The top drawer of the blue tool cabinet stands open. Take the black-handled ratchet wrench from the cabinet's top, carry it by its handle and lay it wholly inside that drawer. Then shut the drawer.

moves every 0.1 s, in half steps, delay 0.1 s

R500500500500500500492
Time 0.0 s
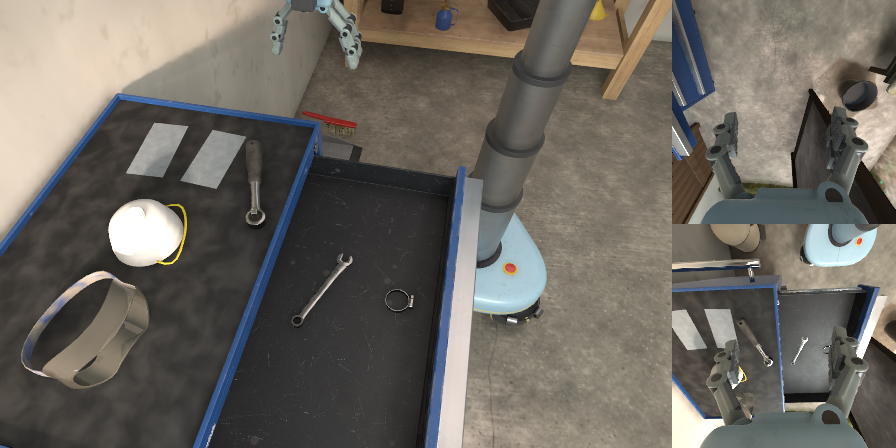C555 R490611410501600500597499475104e465549486 L630633297500600500597500476104e649590373

R489506494500498500500
R472516483498492500477
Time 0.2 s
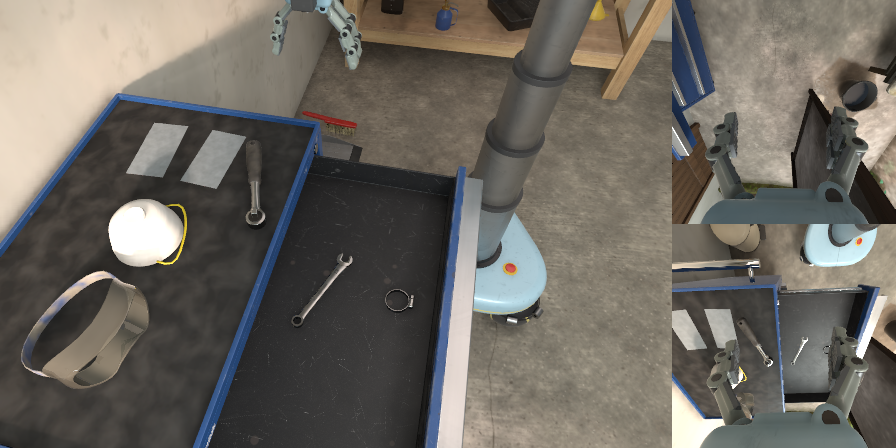C555 R489611410501600500597499476097e466553486 L630633297500600500597500476104e649589373

R451530471498488500500
R433542461496482503474
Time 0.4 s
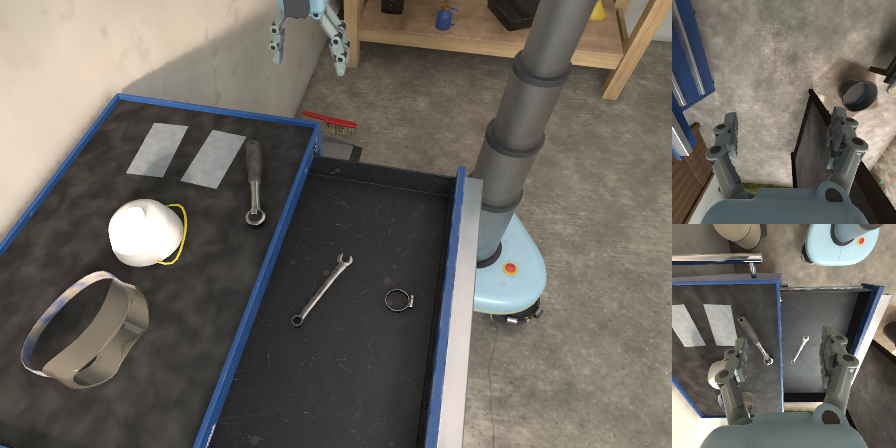C555 R485614407501600499598499480081e468563486 L630633297500600500597500476104e649589373

R425550454496478503500
R423556455496476503469
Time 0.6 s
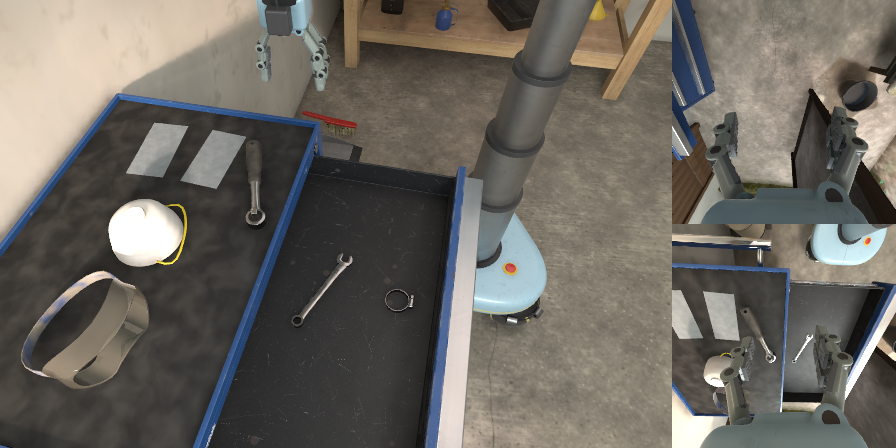C555 R477619402501600497599499488063e472575482 L629633297500600500597500476104e649590373

R428562456496476503500
R430566457497476505500
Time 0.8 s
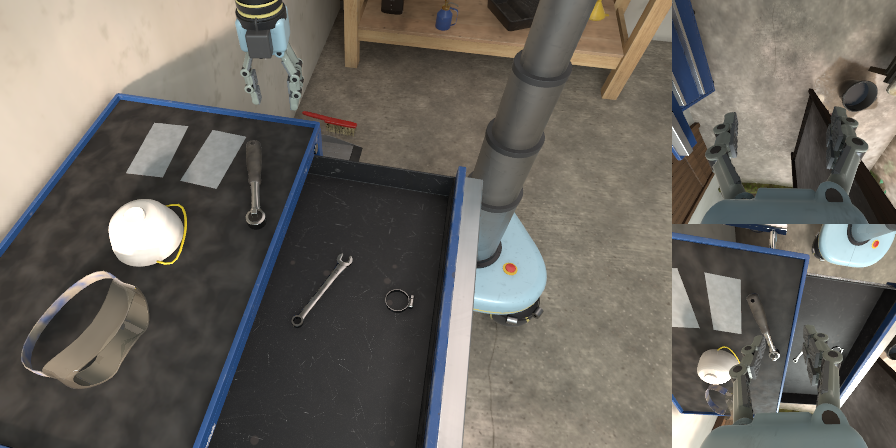C555 R471624398502600497600498495044e474580480 L629633297500600500597500476104e649590373

R437572464497480505500 L500498502
R449578470
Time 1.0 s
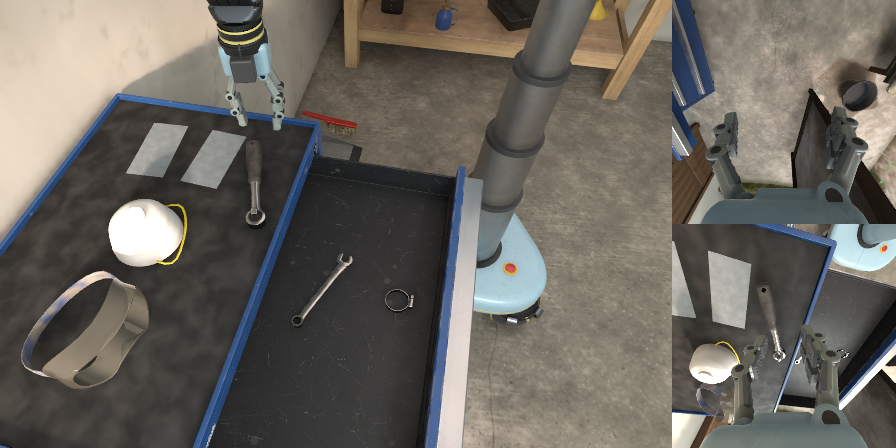C555 R463633393502600496600498505044e480591473 L629633297500600500597500476104e649590373

R463574481
R480564490
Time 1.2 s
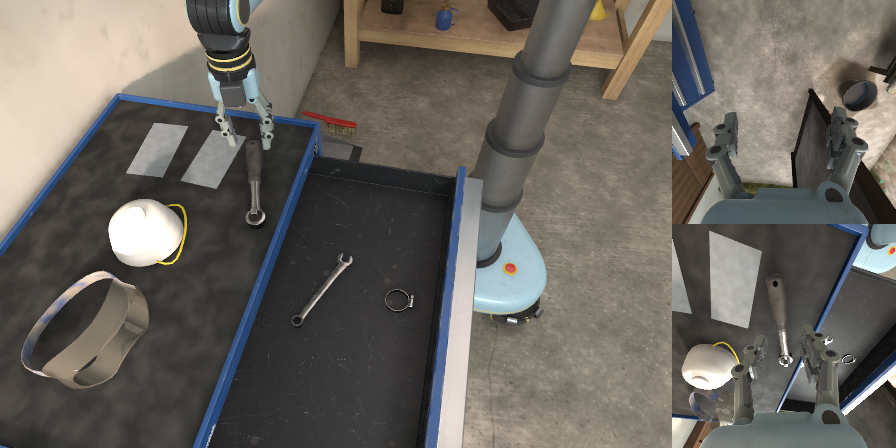C555 R460639390502600495600498506044e482593471 L629632297500600500597500476104e649590373

R489542498
R496518501
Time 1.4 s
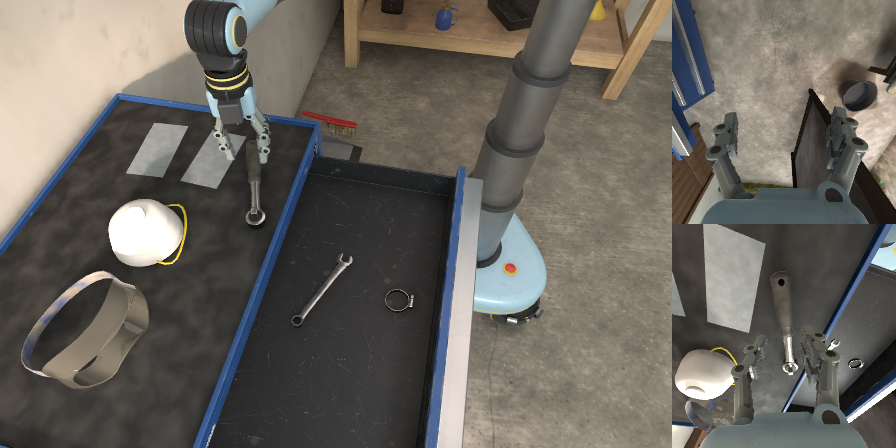C555 R458646389501600495600499506044e485597468 L629633297500600500597500476104e649590373

hold
hold
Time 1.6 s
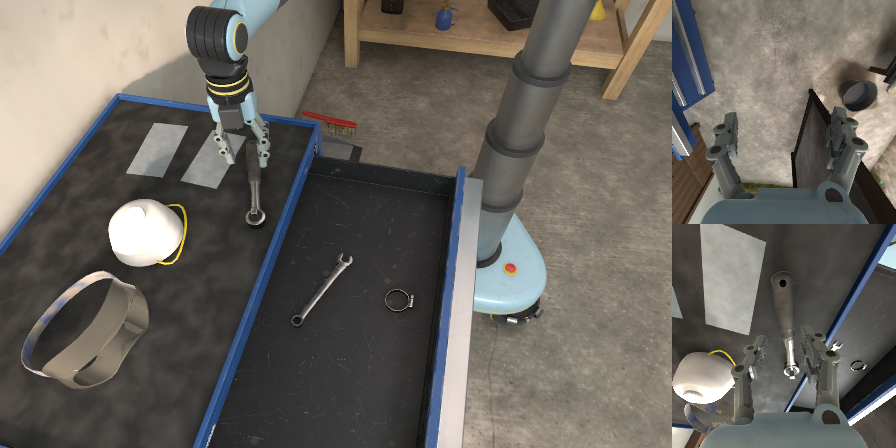C555 R458646390501600495600500506044e485597468 L629632298500600500597500476104e649590373

hold
R502500500
R505508497
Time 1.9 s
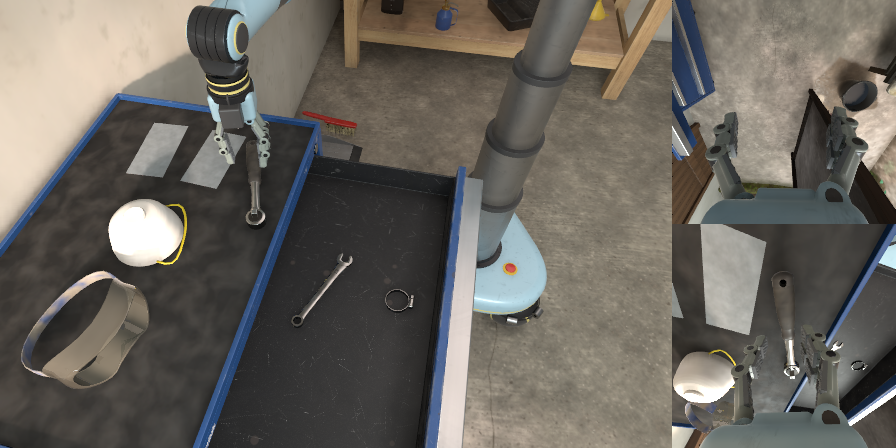C555 R458646390500600495600500506044e485597468 L629633298500600500597500476104e649590373

R509518494
R507528494
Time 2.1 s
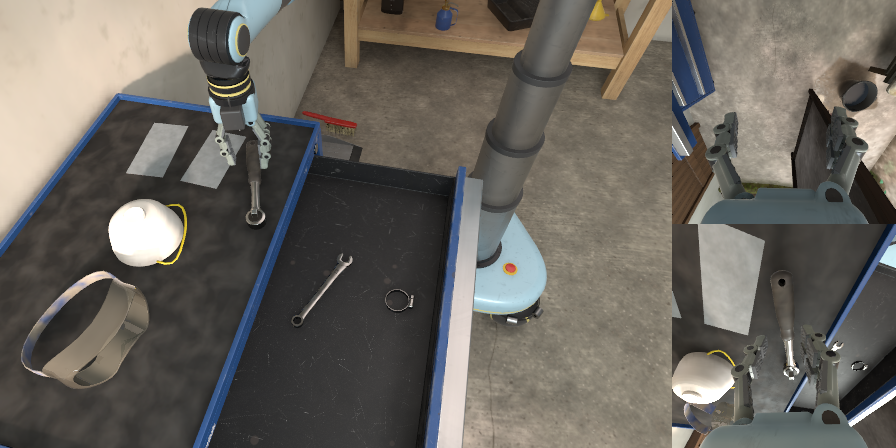C555 R459648389501600495600500506044e486598467 L629632298500600500597500476104e649590373

R504532497
R502540500
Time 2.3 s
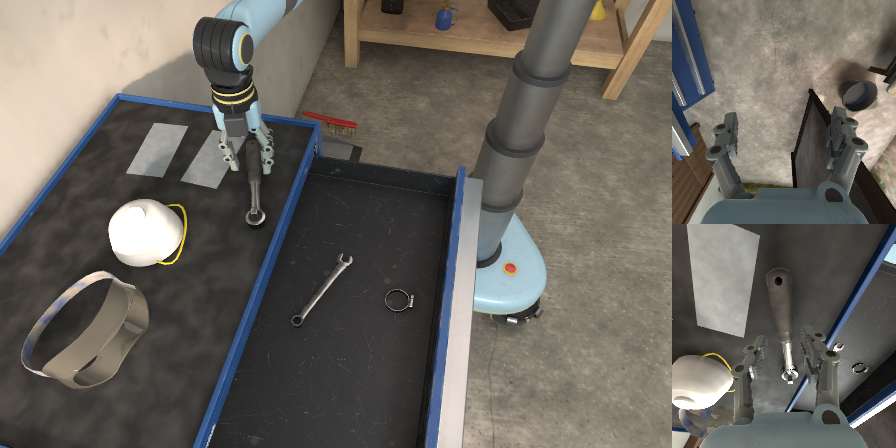C555 R459652388501600495600500506044e488600467 L629633297500600500597500476104e649590373

R500544502
R500538502
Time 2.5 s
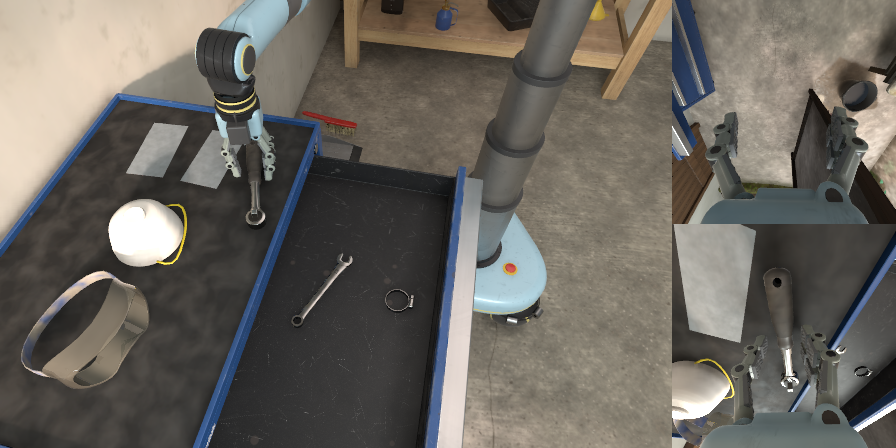C555 R459656388501600495600500506044e490602466 L629632298500600500597500476104e649590373

R500526502
R500514502
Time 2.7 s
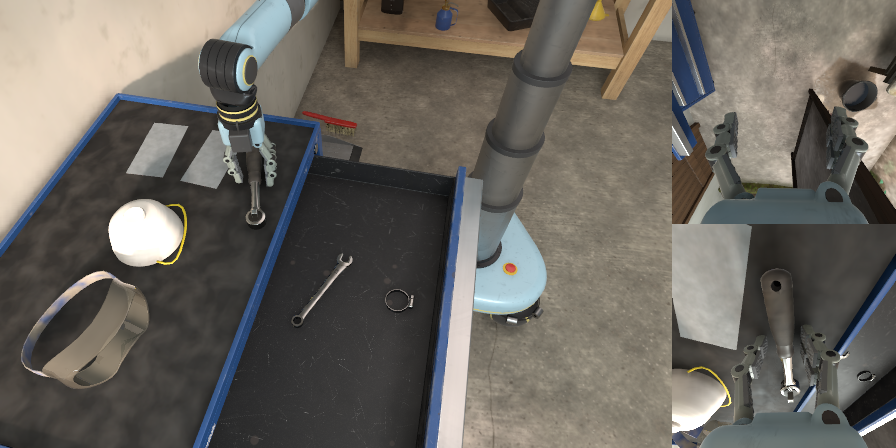C555 R460658388501600495600499506044e491602466 L630632298500600500597500476104e649590373

R498514500500500502460
R496512501500500502460
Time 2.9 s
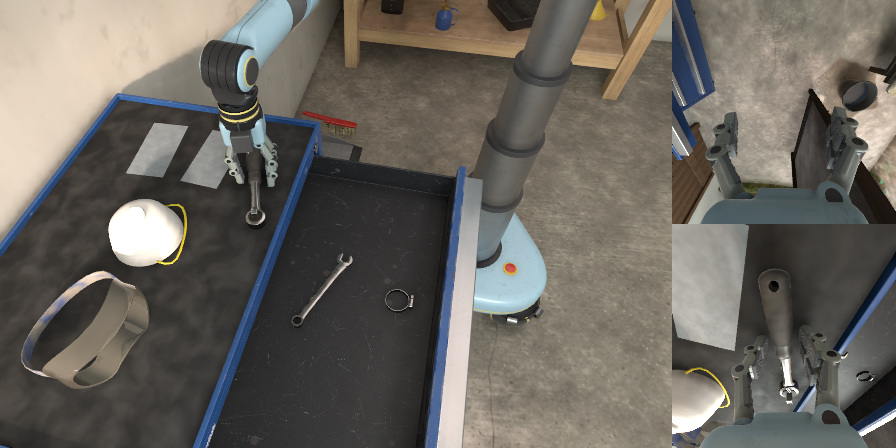C555 R460659388501600495600499506044e491603465 L630632298500600500597500476104e649590373

R496512501498500502490
R492514502498500502464
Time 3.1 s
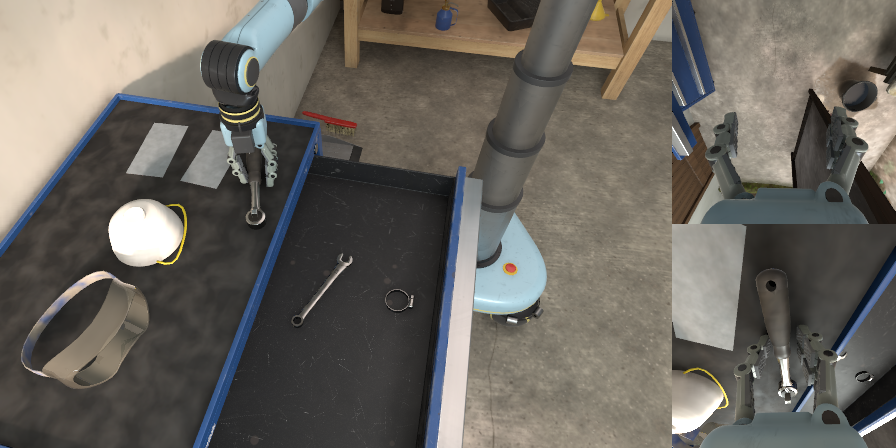C555 R461658388501600496600499506035e491603465 L630633298500600500597500476104e649590373

hold
hold
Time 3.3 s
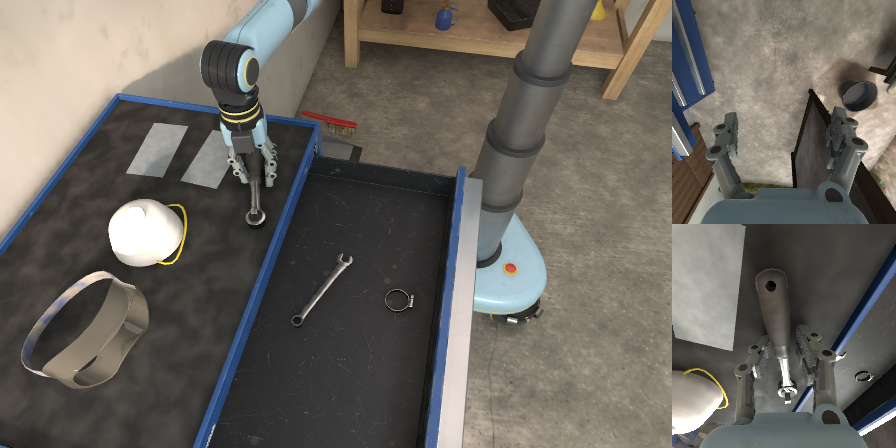C555 R461658388502600496600498505024e491603465 L630632298500600500597500476104e649590373

hold
hold
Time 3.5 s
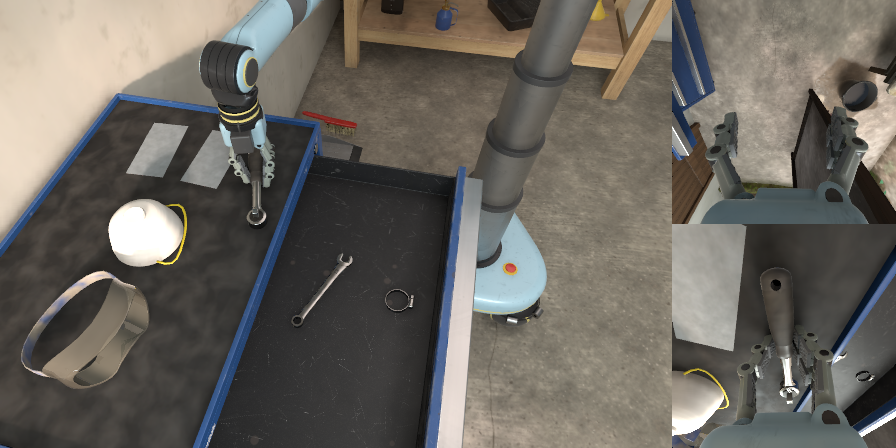C555 R460659388502600496600498505023e491603465 L630633298500600500597500476104e649590373

R492510502
R494498501
R494480501
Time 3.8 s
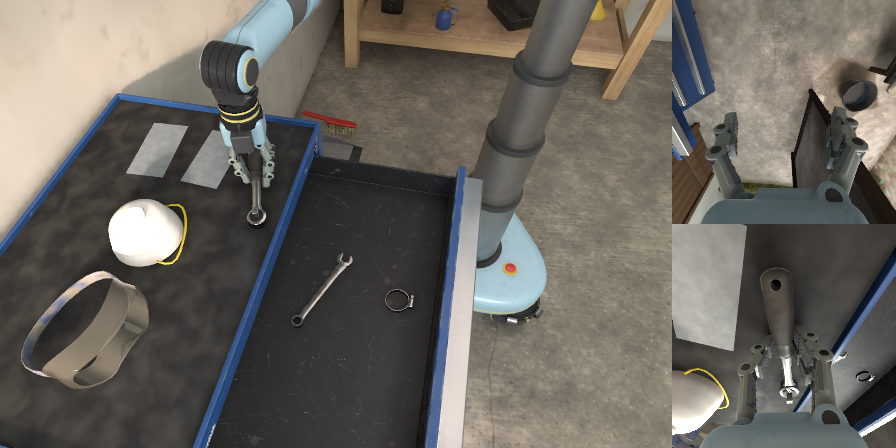C555 R460658388502600496600499505023e491603465 L630632298500600500597500476104e649590373

R496454499
R500438500
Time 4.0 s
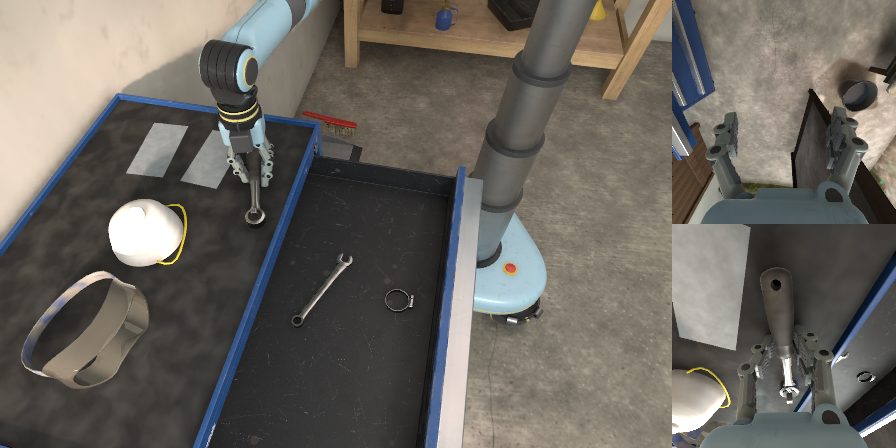C555 R459656388501600495600500506023e489601466 L629633297500600500597500476104e649590373

R504452499498500500500
hold
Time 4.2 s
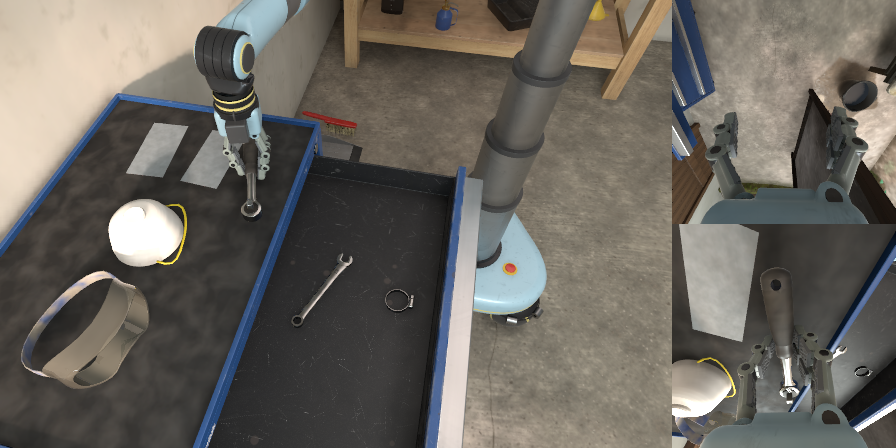C555 R459650389500600495600500506023e487599467 L629632298500600500597500476104e649590373

R500496500
hold
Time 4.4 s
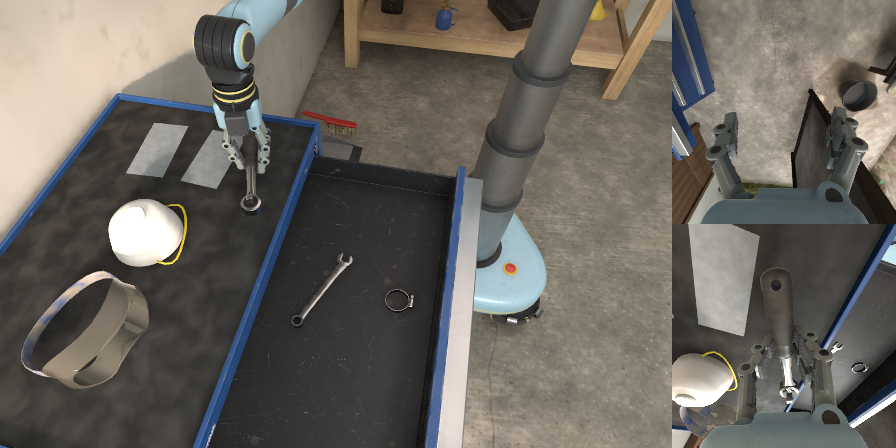C555 R460649388500600495600500506023e487599467 L630632298500600500597500476104e649590373

hold
hold
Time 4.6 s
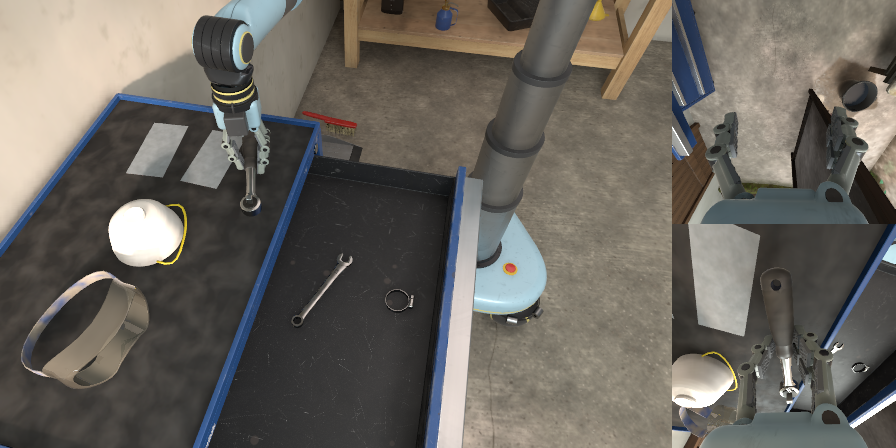C555 R459649388500600495600500506023e487599467 L629633297500600500597500476104e649590373

hold
R500496500
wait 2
R502498502
hold
R515496495498502500500
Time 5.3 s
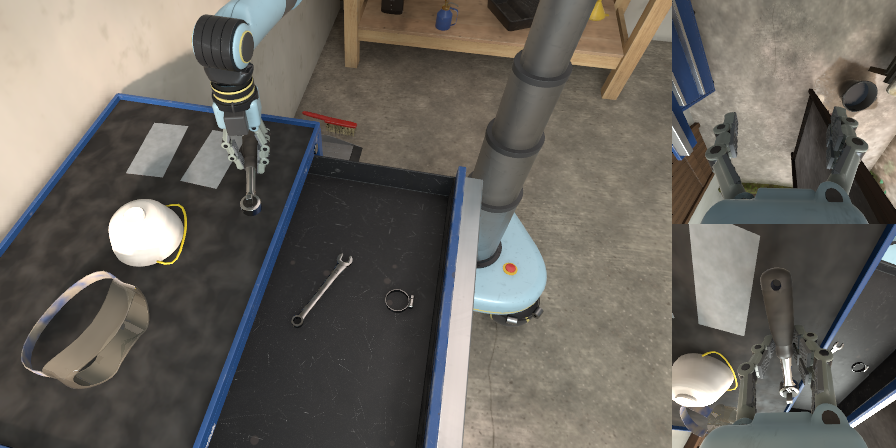C555 R460649388500600495600500506023e487599467 L629632297500600500597500476104e649590373

R538496486498508500500
R567494476500512500500
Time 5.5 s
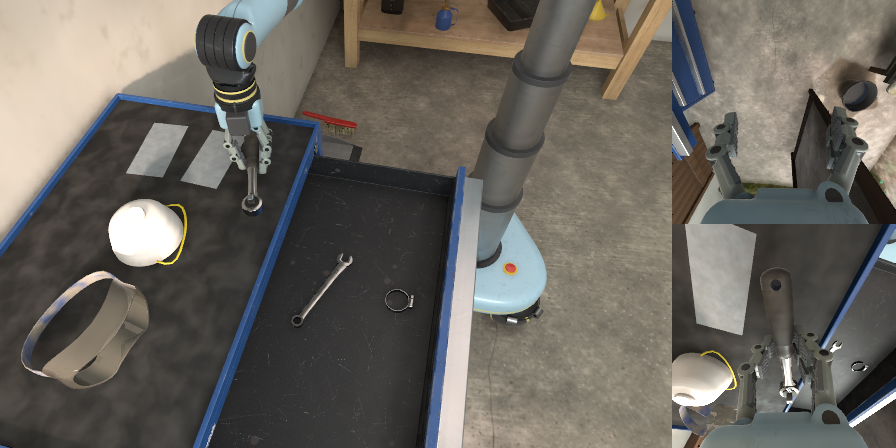C555 R461649388500600495600500504023e487600467 L629632298500600500597500476104e649590373

R592494469500516500500
R604492462498520498500
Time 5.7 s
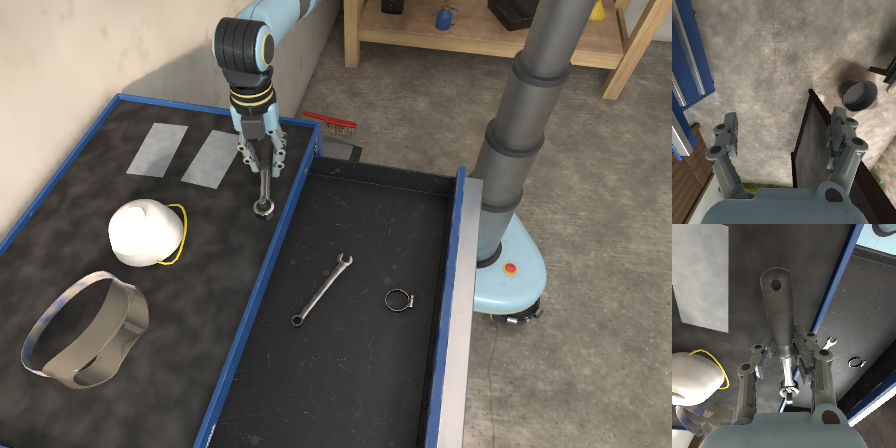C555 R472648384499600495600501498023e494605464 L629632298500600500597500476104e649590373

R610494461498520498500
R608496459498522498500
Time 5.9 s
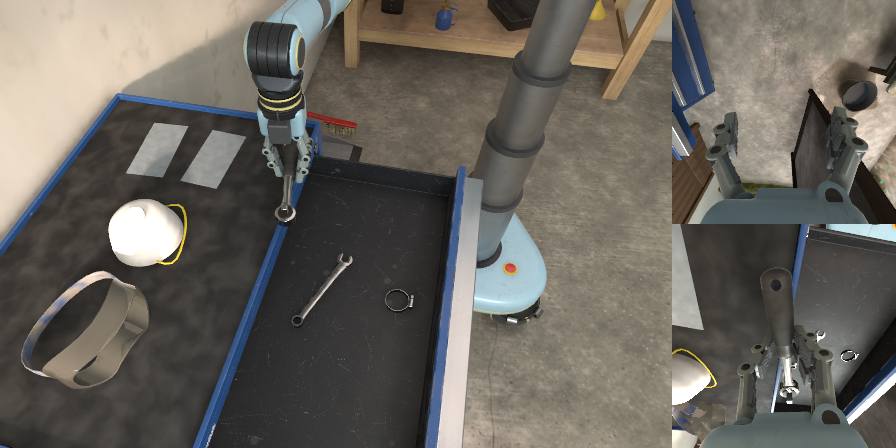C555 R483647380499600495600500490023e501610460 L629632297500600500597500476104e649590373

R608504461500524500500
R603522464500524500500
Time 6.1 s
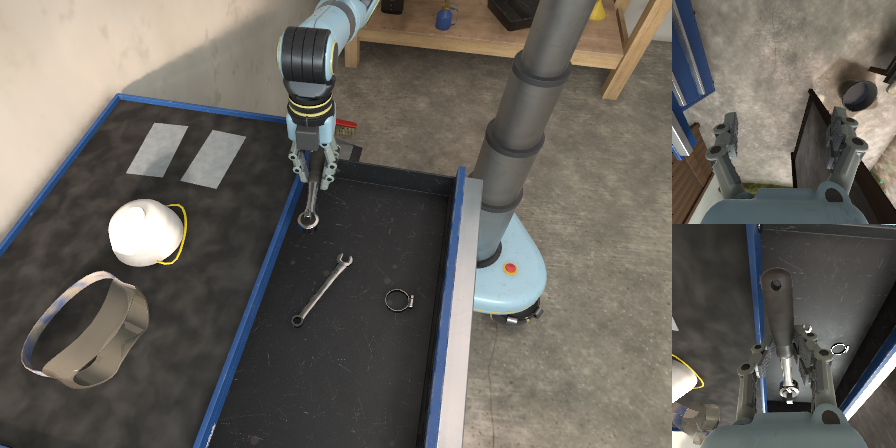C555 R494648376499600495598500481023e511615454 L629632298500600500597500476104e649590373

R597544466498520500500
R580568473498514498500
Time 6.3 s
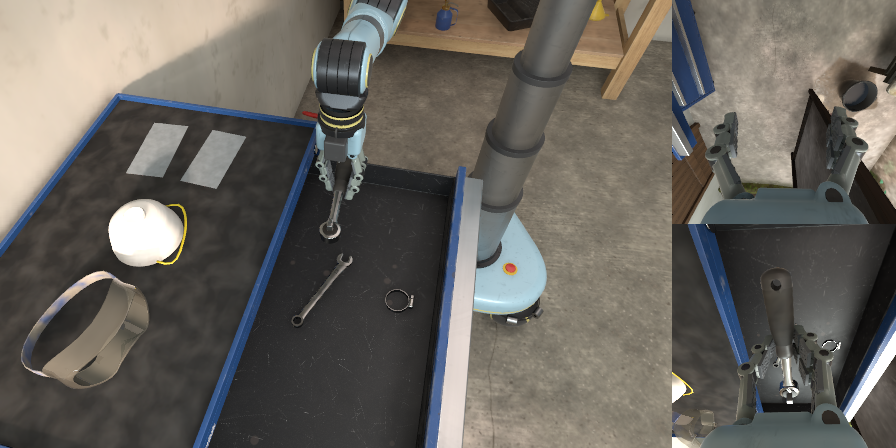C555 R504652372498600495597501474023e523619450 L630633297500600500597500476104e649590373

R560588482
R535600491
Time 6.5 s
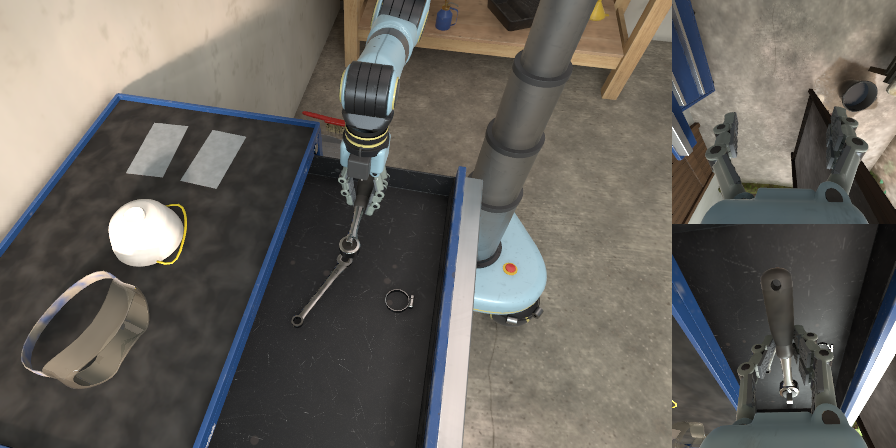C555 R511661370499600495596500471023e531621449 L630633297500600500597500476104e649590373

R516604497498500500500
R504594501
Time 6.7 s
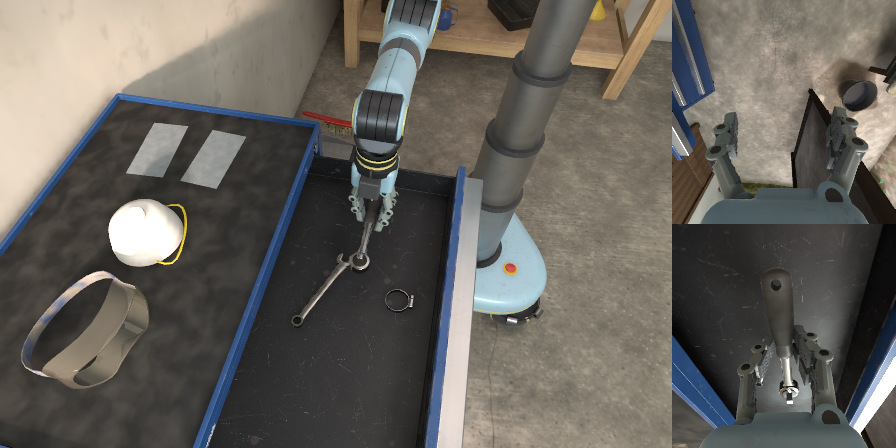C555 R513672369499600496596500471023e534622450 L629633297500600500597500476104e649590373

R501578504
R499558504
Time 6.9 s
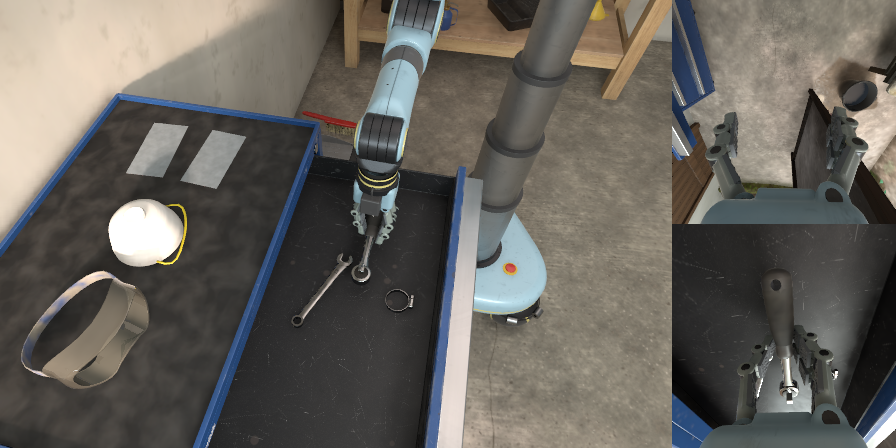C555 R514681369499600496596500470023e535622450 L629633297500600500597500476104e649590373

R496542503
R496526503500500500518
